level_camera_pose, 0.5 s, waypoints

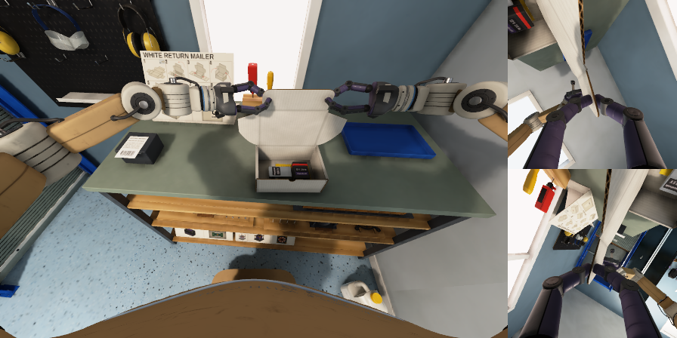R 216 251 452, -93 17 34, -24 43 -87, 0, tips 0 -7 145, 0 7 146. L 35 253 453, 93 18 33, -23 -43 87, 0, tips 0 8 145, 0 -6 146. Base. Head 0 52. Camera 531, 0 79 62, 100 0 0
R554563363407517534476543413000t500500500i500500500 L509563363593518533477457587000t500500500i500500500 B500500500 E500500

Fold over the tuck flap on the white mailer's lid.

R554565360408517534488572431000t500525484i500464475 L508565360593518533489429569000t500476485i500536475
